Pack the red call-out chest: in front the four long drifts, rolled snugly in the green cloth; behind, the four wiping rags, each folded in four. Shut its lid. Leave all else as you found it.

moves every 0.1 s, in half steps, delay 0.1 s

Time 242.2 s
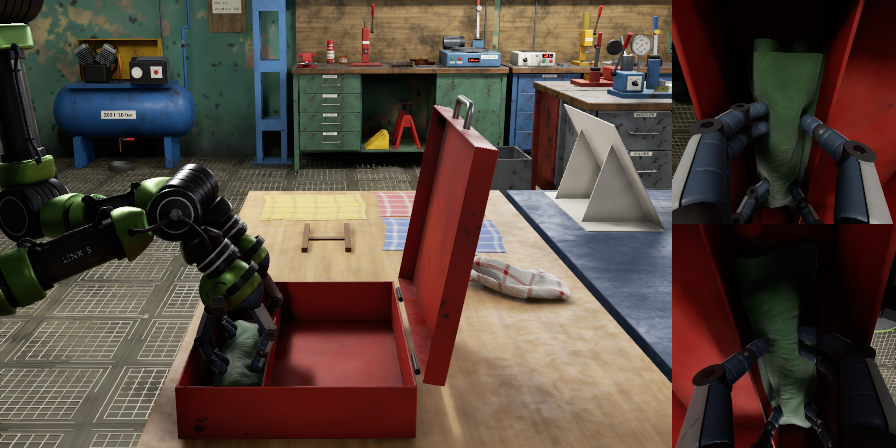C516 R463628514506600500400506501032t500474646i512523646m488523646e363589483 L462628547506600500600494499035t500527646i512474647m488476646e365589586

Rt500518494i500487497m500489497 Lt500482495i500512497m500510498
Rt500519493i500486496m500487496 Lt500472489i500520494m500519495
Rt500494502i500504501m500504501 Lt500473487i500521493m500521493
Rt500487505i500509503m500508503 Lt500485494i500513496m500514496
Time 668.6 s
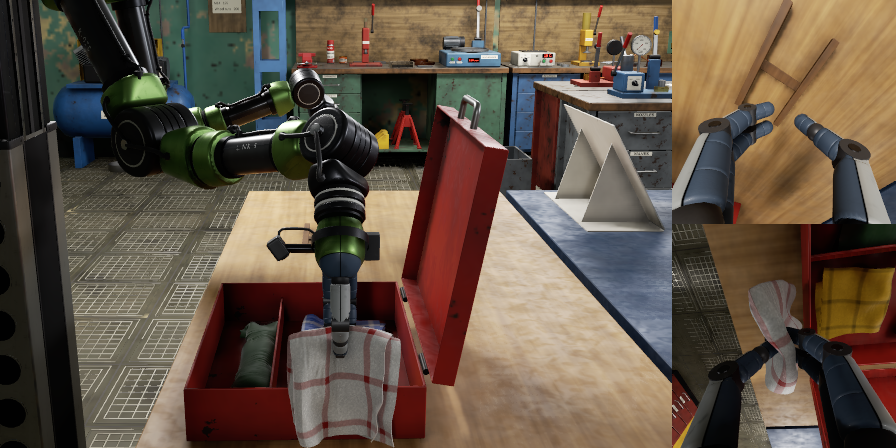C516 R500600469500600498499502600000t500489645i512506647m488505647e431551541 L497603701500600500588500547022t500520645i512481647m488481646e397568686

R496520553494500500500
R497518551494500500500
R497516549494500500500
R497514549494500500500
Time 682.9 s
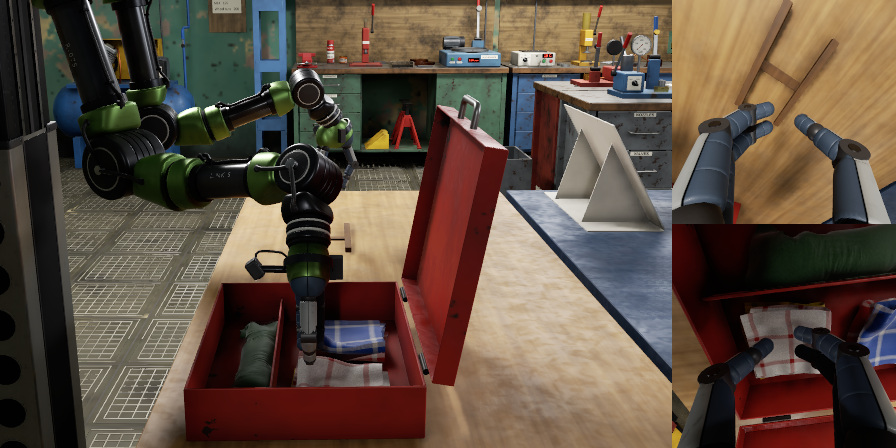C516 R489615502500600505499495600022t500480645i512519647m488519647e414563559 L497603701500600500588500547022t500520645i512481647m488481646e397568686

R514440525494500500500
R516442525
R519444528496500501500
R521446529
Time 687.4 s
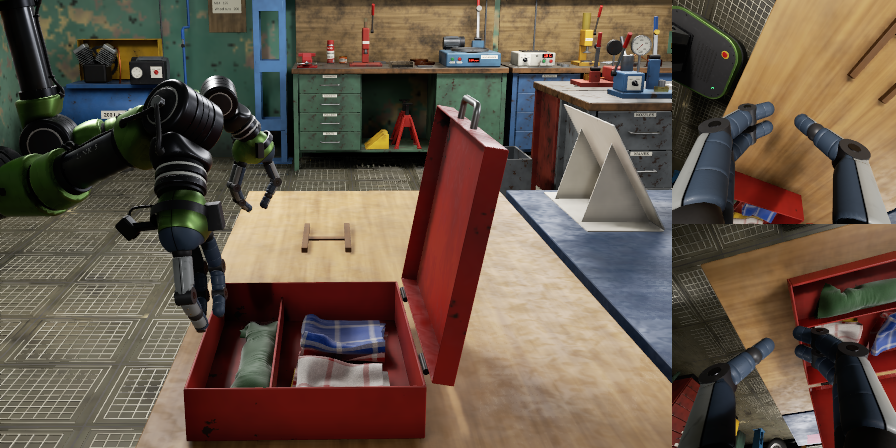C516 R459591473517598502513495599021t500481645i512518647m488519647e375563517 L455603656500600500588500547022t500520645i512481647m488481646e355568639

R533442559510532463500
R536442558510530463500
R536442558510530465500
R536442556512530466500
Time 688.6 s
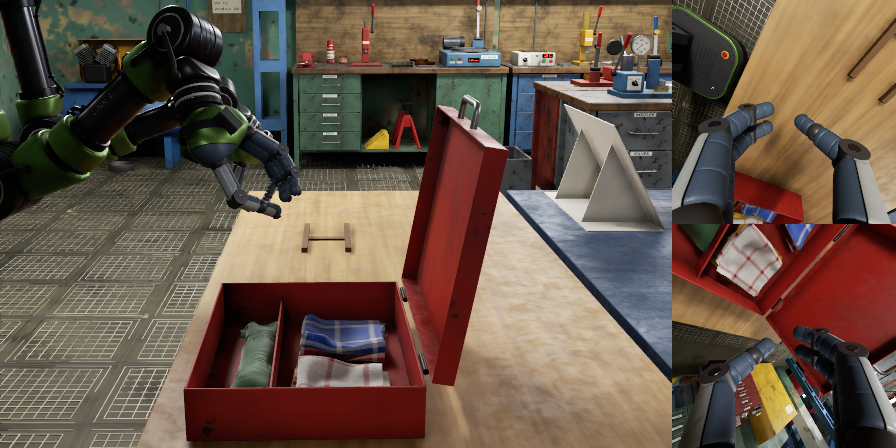C516 R481562500569572504545452575021t500481645i512518647m488519647e379562522 L455603656500600500588500547022t500520645i512481647m488481646e355568639

R552440554528526468500
R553440554528526468500
R556440553528526468500
R558442553528524473500
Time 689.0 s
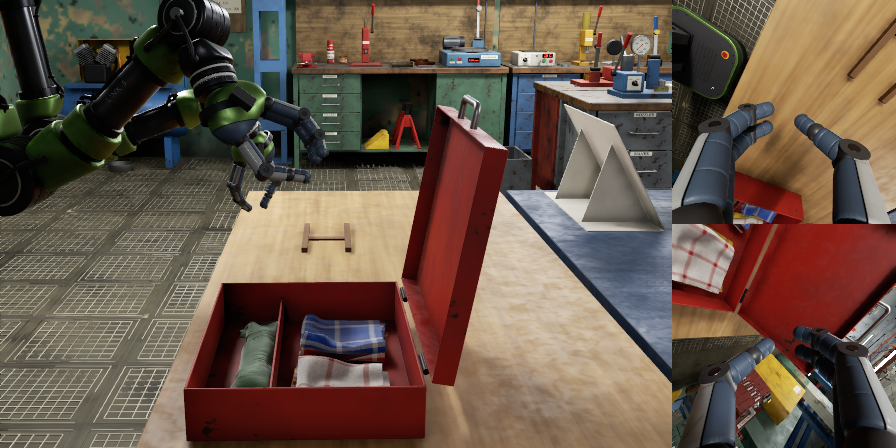C516 R490552509581558503545434560021t500481645i512518647m488519647e384560524 L455603656500600500588500547022t500520645i512481647m488481646e355568639

R562442553530524475500
R568442554533522484500
R576440556536520491500
R582440556537520496500
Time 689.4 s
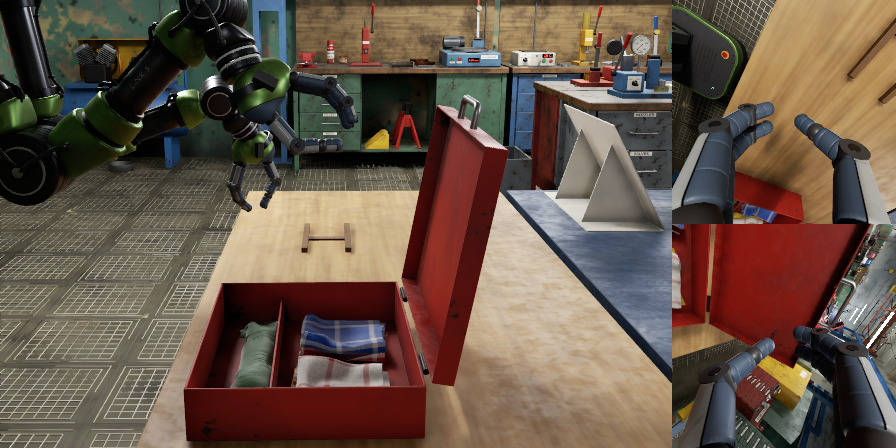C516 R501543517588547501543420542021t500481645i512518647m488519647e391557526 L455603656500600500588500547022t500520645i512481647m488481646e355568639

R586440555536518498500
R590446550538518498500
R592450542535518499500
R597458533533518507500
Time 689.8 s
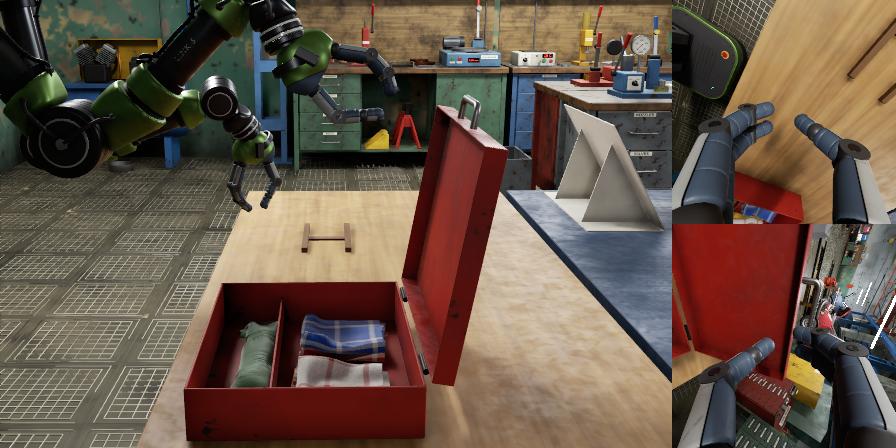C516 R515534526589546501545413520021t500481645i512518647m488519647e405548528 L455604656500600500588500547022t500520645i512481647m488481646e355568639

R599464525526514518500
R589474516519510522500
R571482507513508520500
R543490504508504515500
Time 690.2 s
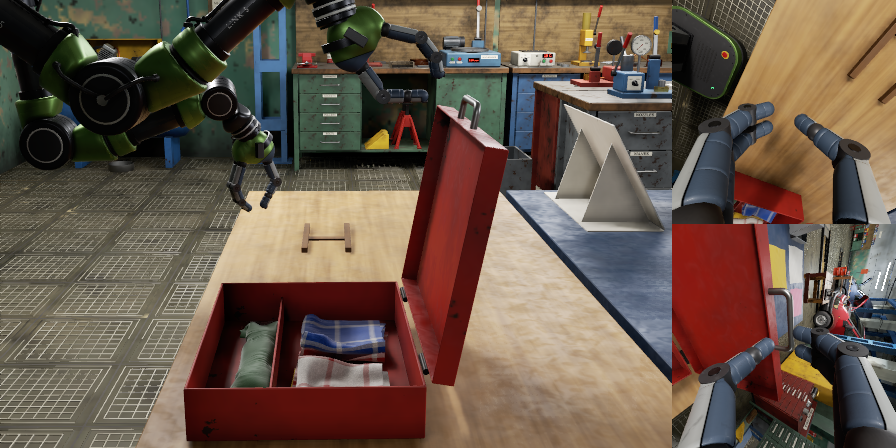C516 R531529530584553500553416503021t500481645i512518647m488519647e419533529 L455603656500600500588500547022t500520645i512481647m488481646e355568639

R519492499504502507500
hold
hold
hold
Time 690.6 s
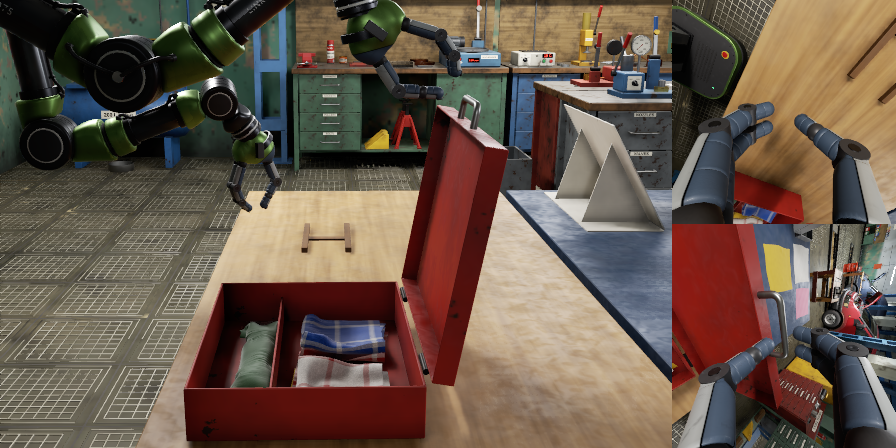C516 R535528530582558501558418500021t500481645i512518647m488519647e425525529 L455603656500600500588500547022t500520645i512481647m488481646e355568639

hold
R502502501
R506504502
R510508501
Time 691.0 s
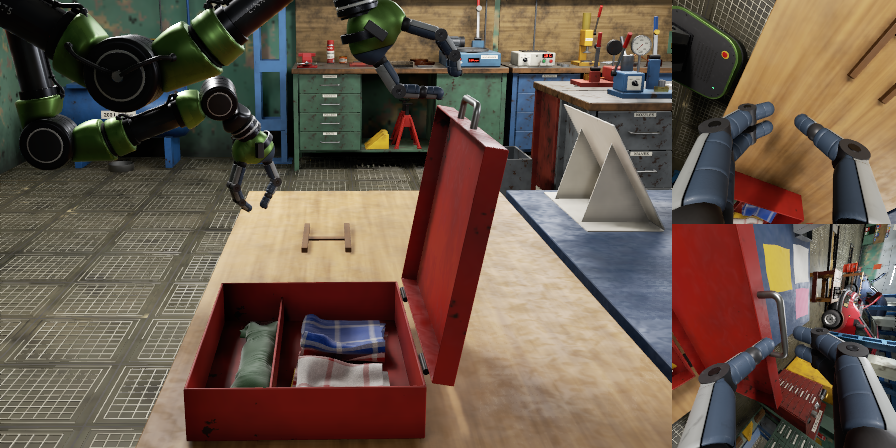C516 R536528530582557501557418501021t500481645i512518647m488519647e425525529 L455603656500600500588500547022t500520645i512481647m488481646e355568639

R515510500499500502500
R517512498
R519512499
R519514499
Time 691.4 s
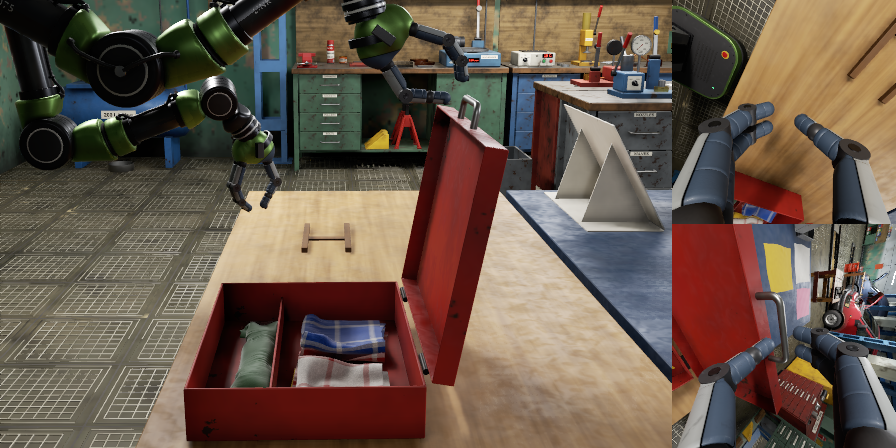C516 R538530530581558501558419501021t500481645i512518647m488519647e426523529 L455603656500600500588500547022t500520645i512481647m488481646e355568639

R518514501499500502500
R518514501
R518512501501500504500
R516510500
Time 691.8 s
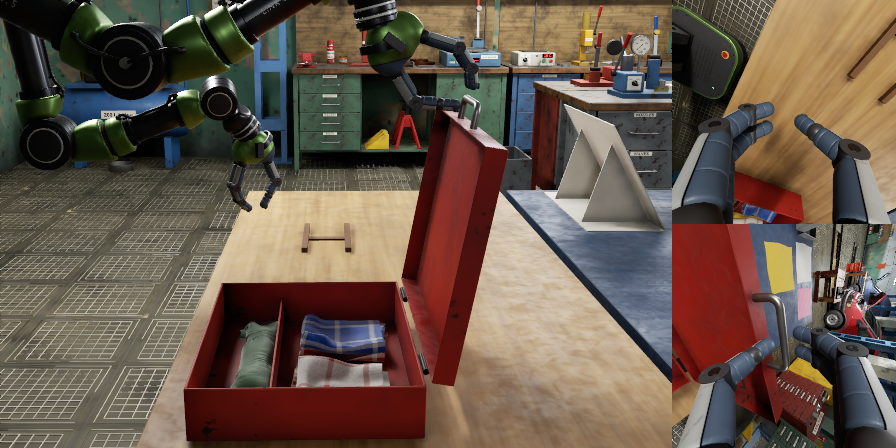C516 R542533530581559501559419501021t500481645i512518647m488519647e428521529 L455603656500600500588500547022t500520645i512481647m488481646e355568639

R513508499
hold
hold
R498498499
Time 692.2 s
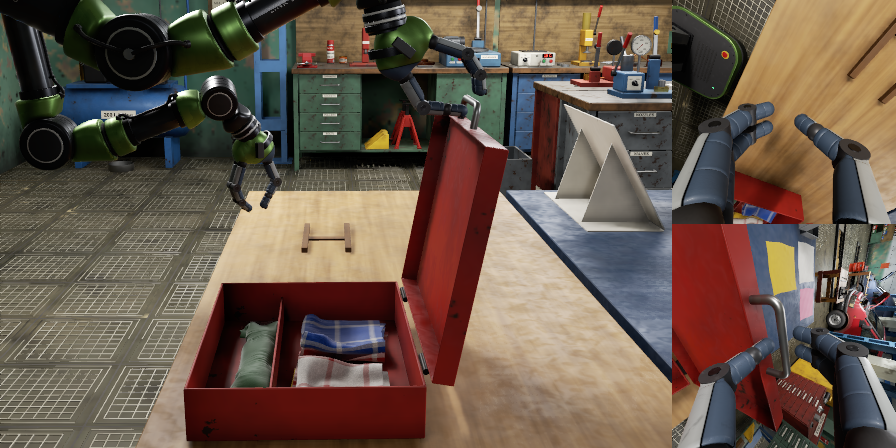C516 R544534530580560501560420500021t500481645i512518647m488519647e429518529 L455603656500600500588500547022t500520645i512481647m488481646e355568639

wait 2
Rt500505500i500495500m500495500
hold
Ri500495500m500495500
Rt500505500i500495500m500495500
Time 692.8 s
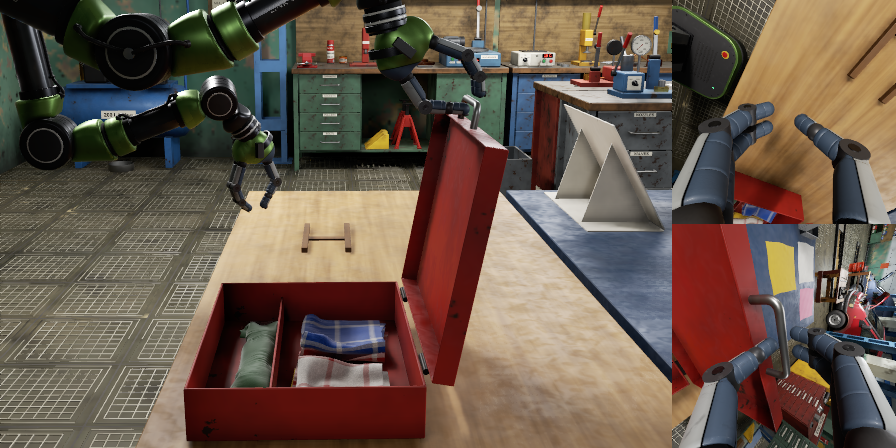C516 R544534530580560501560420500013t500485645i512514647m488515647e429518529 L455603656500600500588500547022t500520645i512481647m488481646e355568639

Rt500505500i500495500m500495500
Rt500499500i500495500m500495500
Rt500499500i500497500m500495500
Rt500502499i500498499m500499499
Rt500511496i500494497m500496497
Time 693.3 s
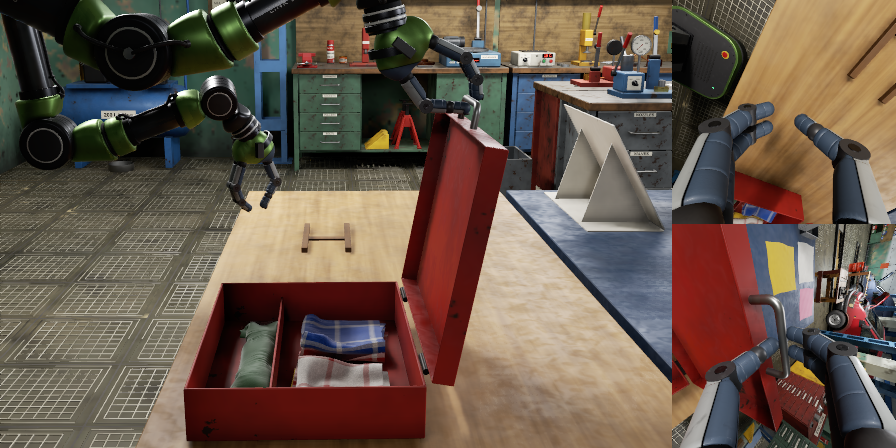C516 R544534530580560501560420500008t500485646i512510647m488510647e429518529 L455603656500600500588500547022t500520645i512481647m488481646e355568639

Rt500517492i500489495m500491495
Rt500521490i500485493m500486494
Rt500519491
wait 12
R496496501
hold
hold
R492494500
R485492500501500498500
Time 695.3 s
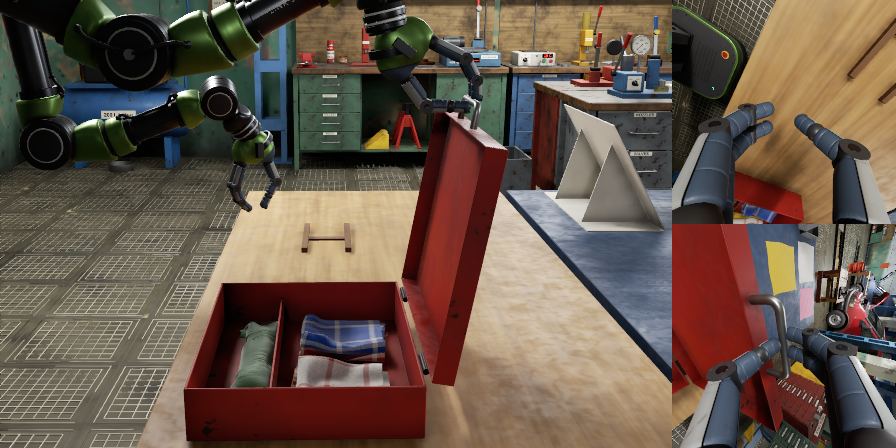C516 R544534530580560501560420500004t500488645i512509646m488509646e429518529 L455603656500600500588500547022t500520645i512481647m488481646e355568639

R477492500499500496500
R469490500500500494500
R465490501500500494500
R463490500500500494500
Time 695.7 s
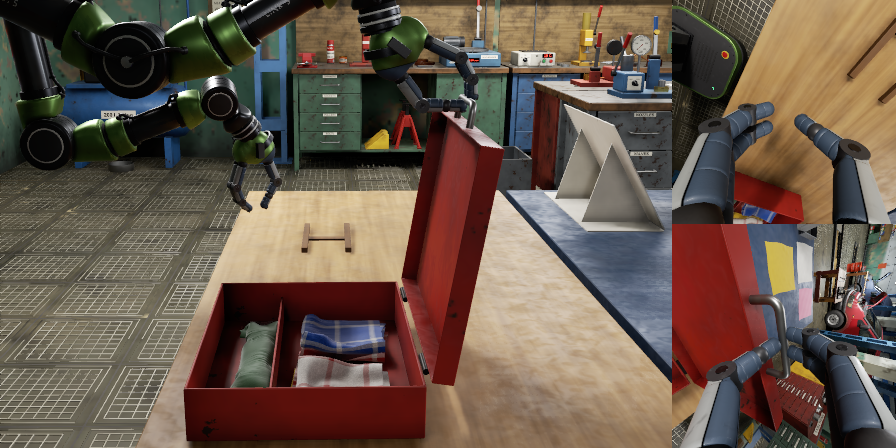C516 R542534530581559501559419501004t500488645i512509646m488509646e427521529 L455604656500600500588500547022t500520645i512481647m488481646e355568639

R463490500500500494500
R463492500500500494500
R463490500500500492500
R463490500
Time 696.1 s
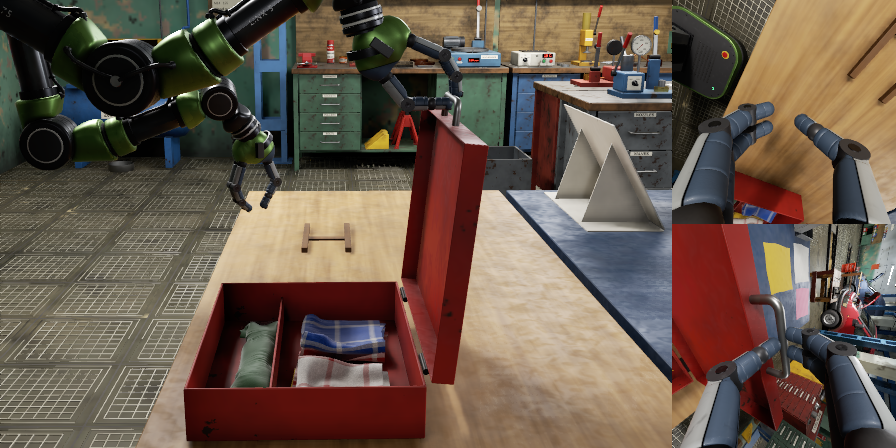C516 R537533530583556501556417501004t500488645i512509646m488509646e424527529 L455603656500600500588500547022t500520645i512481647m488481646e355568639

R466490501500500494500
R473492501
hold
R489494501501500498500
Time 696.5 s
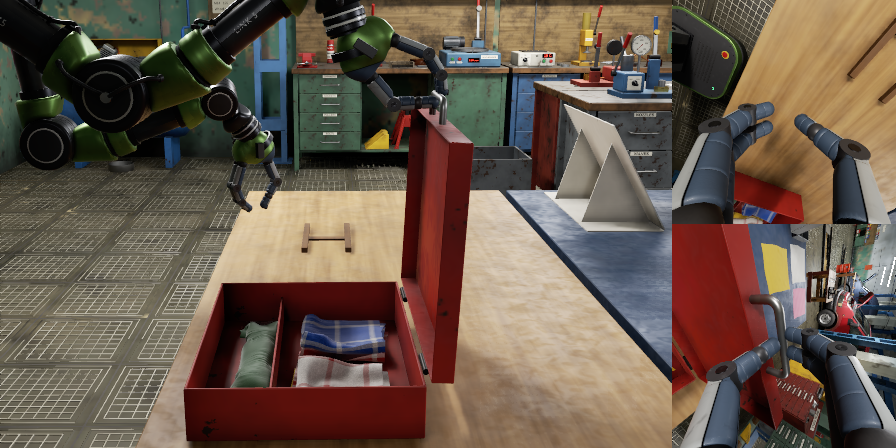C516 R532533530585553501553415501004t500488645i512509646m488509646e420532529 L455604656500600500588500547022t500520645i512481647m488481646e355568639

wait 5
R493494502
hold
hold
hold
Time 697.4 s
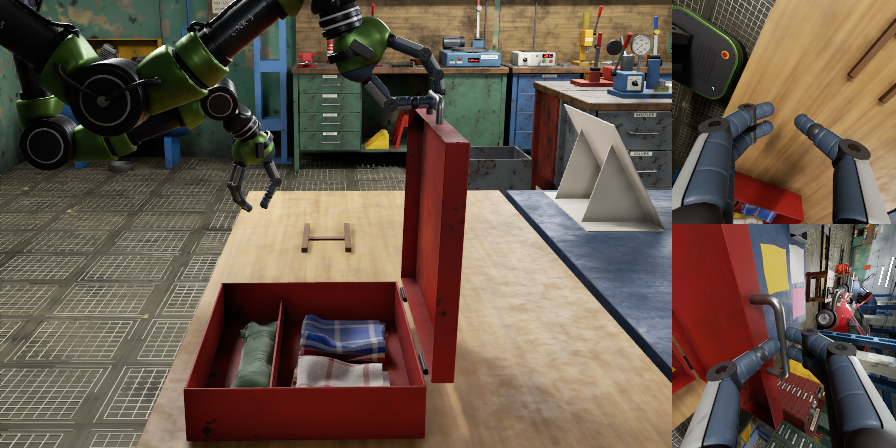C516 R531533530585553501553415500004t500488645i512509646m488509646e419533529 L455603655500600500588500547022t500520645i512481647m488481646e355568639

R485492502501500498500
R472492503499500496500
R454492502500500492500
R439494502501500490500
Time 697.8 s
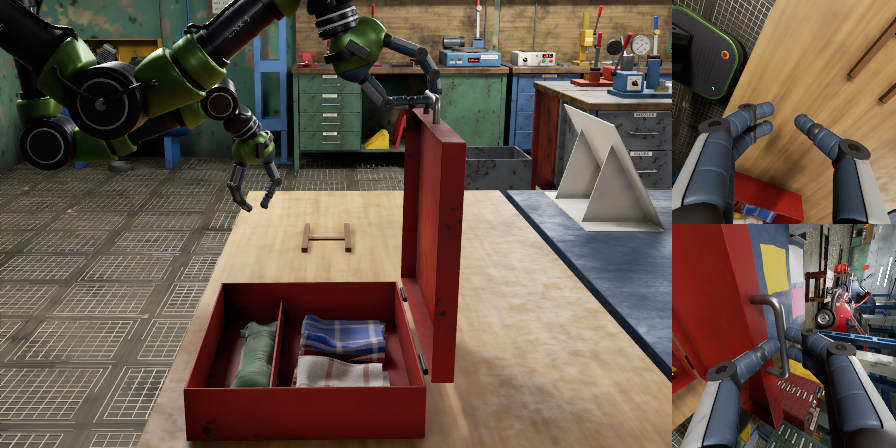C516 R530532530586552500552414500004t500487645i512509646m488508646e418534529 L455604655500600500588500547022t500520645i512481647m488481646e355568639

R431496502501500490500
R429498501499500489500
R429498501499500489500
R429500501499500487500
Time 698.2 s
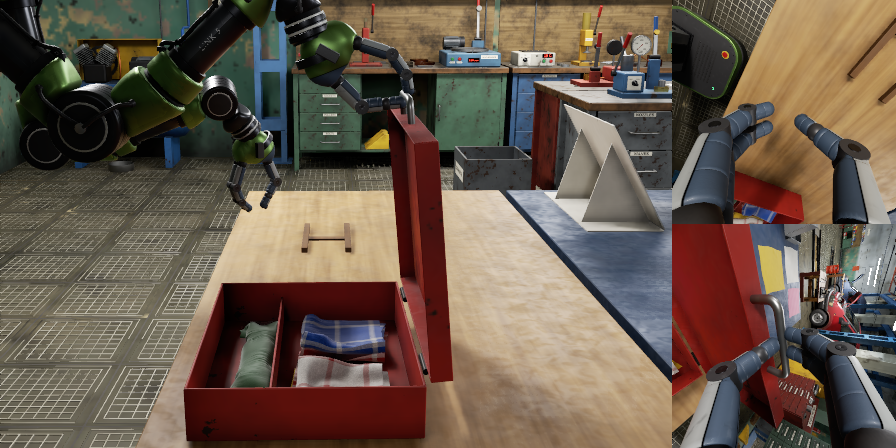C516 R520532529588547500547412500004t500487645i512508646m488508646e411542529 L455603655500600500588500547022t500520645i512481647m488481646e355568639

R429502501501500490500
R429504501501500490500
R429506501501498490500
R429508501501498490500
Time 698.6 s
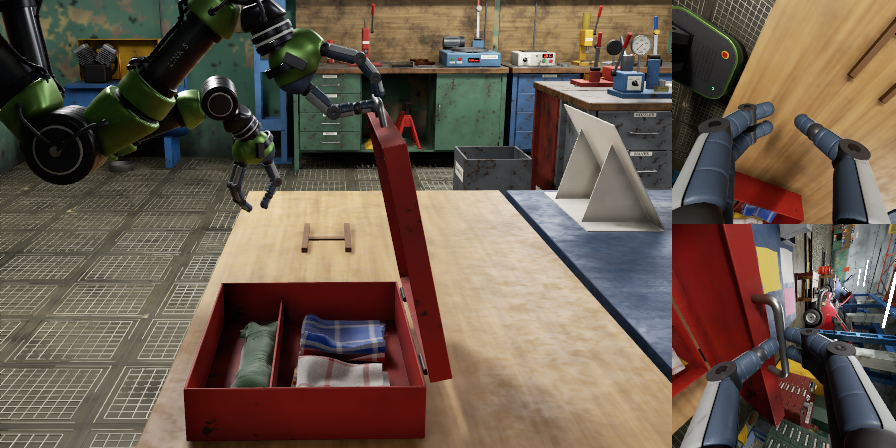C516 R510534529591542500542409500004t500487646i512508646m488508646e402550529 L455604655500600500588500547022t500520645i512481647m488481646e355568639

R429512501501500490500
R429514501499500489500m500490495
R429516501498500491500
R431518502500500492500
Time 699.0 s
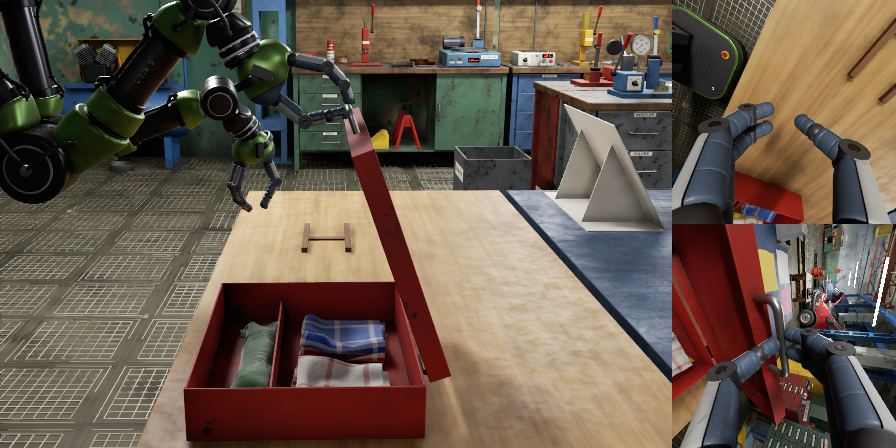C516 R499536529593536501536407500002t500489645i512508646m488507645e391557528 L455603655500600500588500547022t500520645i512481647m488481646e355568639

R434526500500500494500t500509496i500491496
R440532500500500494500t500507497m500493497
R440536498500500494500t500494505i500502503m500503503
R442536499t500496505i500505503m500501503
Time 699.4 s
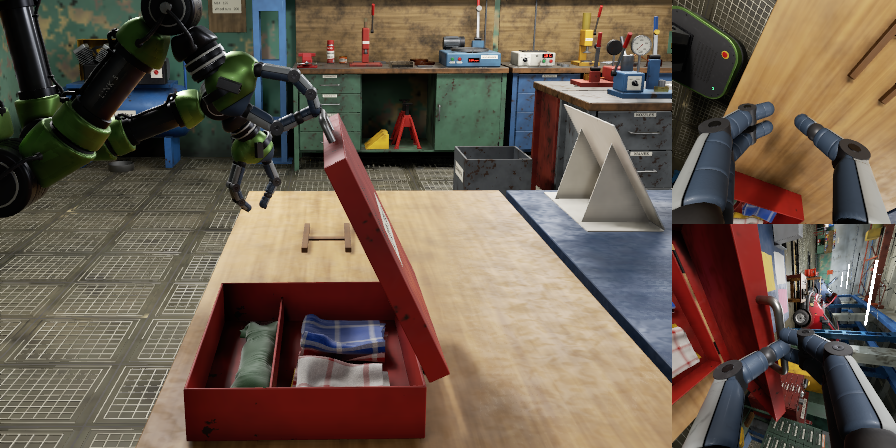C516 R488539529595532501532405501000t500498641i512504644m488504644e379562528 L454603656500600500588500547022t500520645i512481647m488481646e355568639

R440536498501500496500t500496504m500499502
R443534497499500496500t500501499i500497498m500498499
R443536497500500494500
R445538497
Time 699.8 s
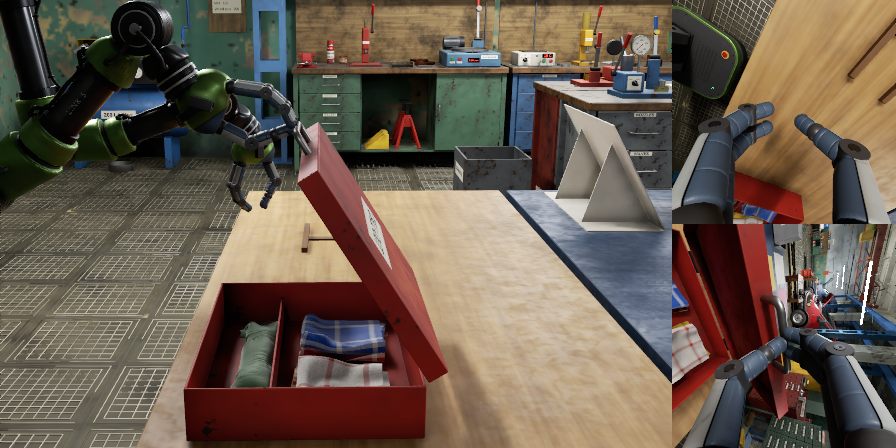C516 R479544529596529501529404501000t500495644i512506646m488506646e366566528 L455603656500600500588500547022t500520645i512481647m488481646e355568639

R447542498502500494500
R449542498
R449546498501500496500
R451546499499500496500
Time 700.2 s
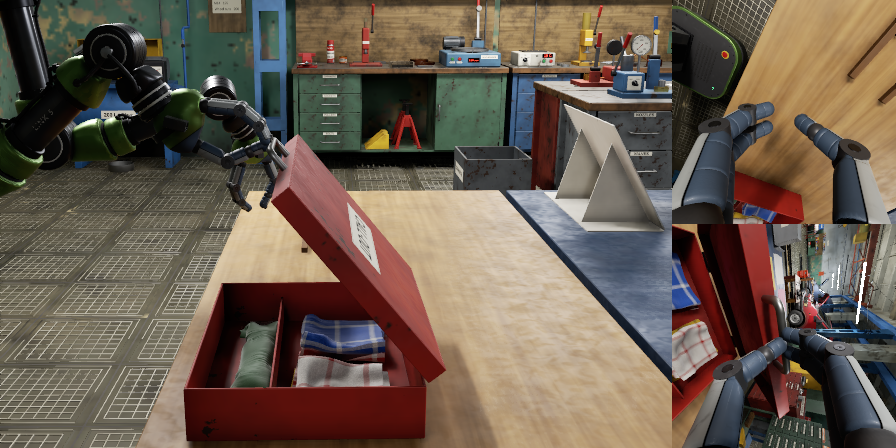C516 R470550529596526501526403500000t500494644i512506645m488506646e352568528 L454603656500600500588500547022t500520645i512481647m488481646e355568639

R452548499499500496500
R455550498499500496500
R457552498499500496500
R457554498501502496500
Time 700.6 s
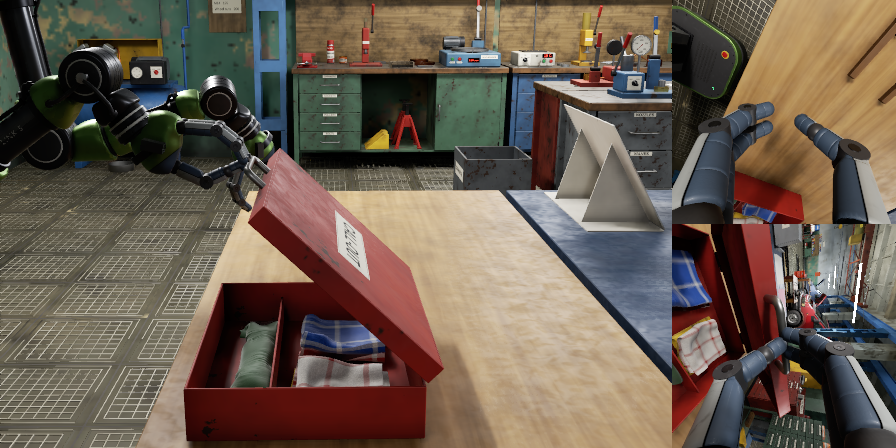C516 R462557529597523501523403500000t500494644i512506645m488506646e338568528 L455603656500600500588500547022t500520645i512481647m488481646e356568639

R459556499501502496500
R461556499501500496500
R463558498499500496500
R465560499499500496500
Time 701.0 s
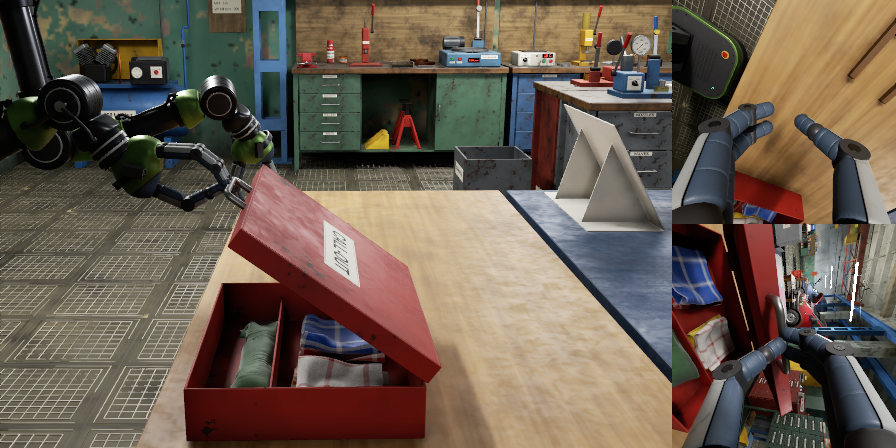C516 R455566529598521501521402500000t500494644i512506645m488506646e325566528 L454603656500600500588500547022t500520645i512481647m488481646e356568639

R469560500
R471562500501500496500
R473562499
R475564499501500498500
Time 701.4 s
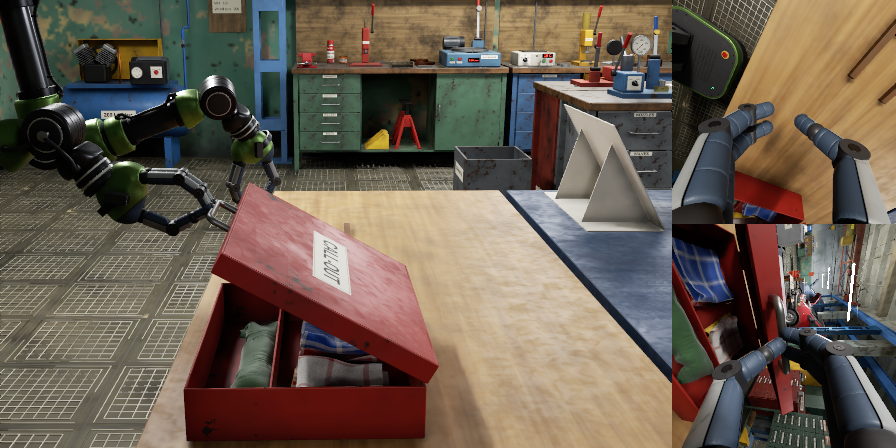C516 R449575529598518501518402500000t500494644i512506645m488506646e314563528 L454603656500600500588500547022t500520645i512481647m488481646e356568639

R477564500499500498500
R480564499499500498500
R482566499
R485564500501500498500
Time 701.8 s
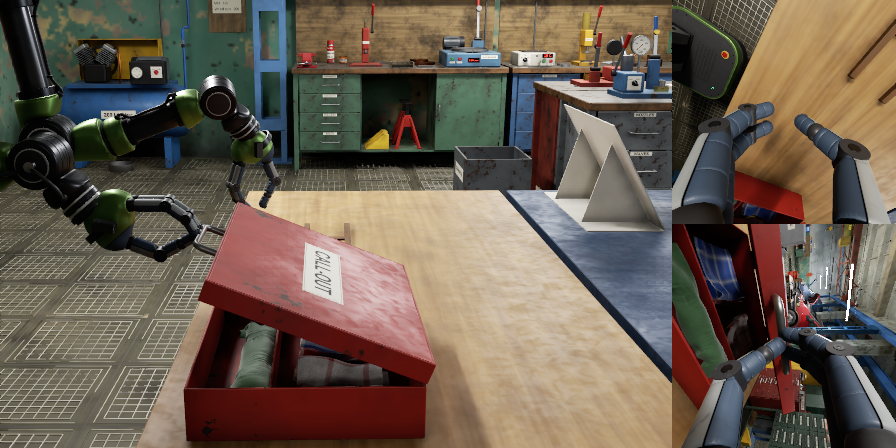C516 R444584528599517501517401500000t500493644i512506645m488506645e307560528 L454603656500600500588500547022t500520645i512481647m488481646e356568639

R488566499501500498500
R490566499
R492566500499500498500
R494564500
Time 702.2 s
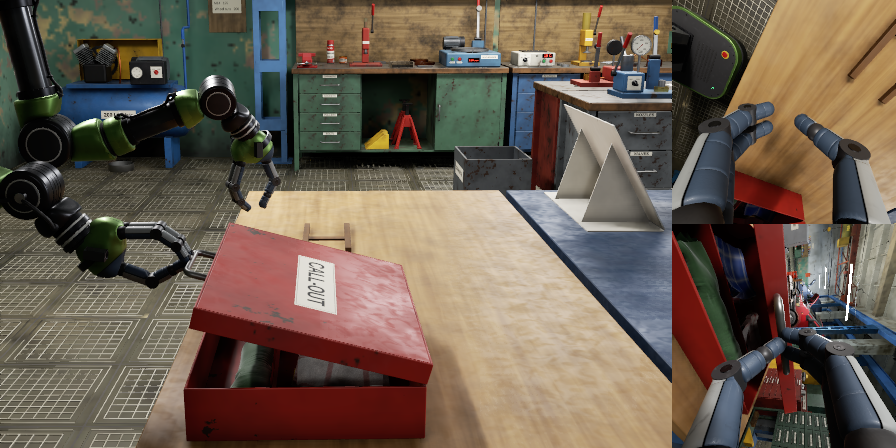C516 R441595528599516501516401500000t500493644i512506645m488505645e303559528 L454603656500600500588500547022t500520645i512481647m488481646e356568639

R498556499
R502544501501500498500
R506528500
hold
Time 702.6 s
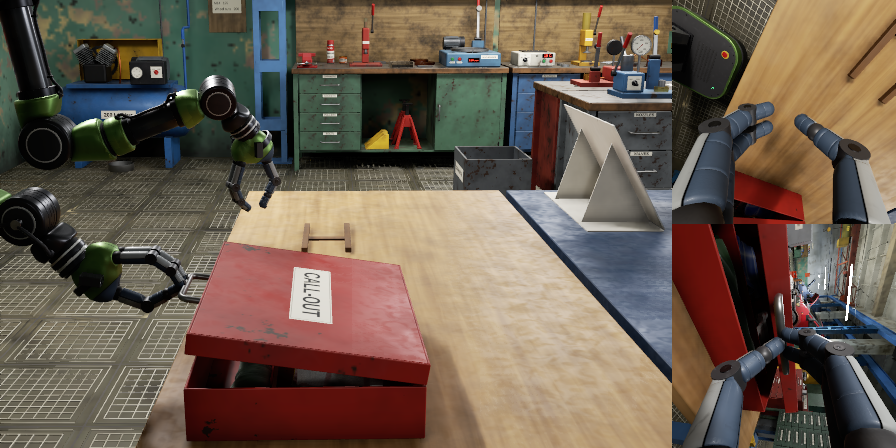C516 R438603528599515501515401500000t500492644i512505645m488505645e302558528 L454603656500600500588500547022t500520645i512481647m488481646e356568639

hold
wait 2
R510500501
R508502500
R506506500
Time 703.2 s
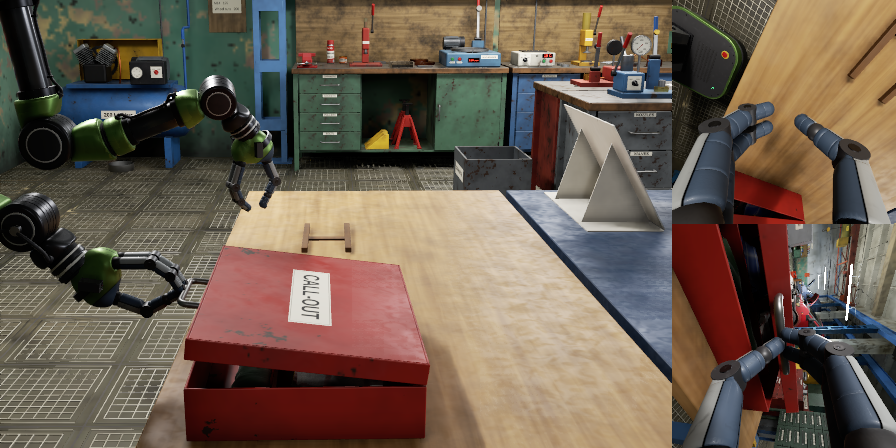C516 R438605528599515501515401500000t500492644i512505645m488505645e302558528 L454603656500600500588500547022t500520645i512481647m488481646e356568639

R504510499
R502514501
R502516501
R502516501
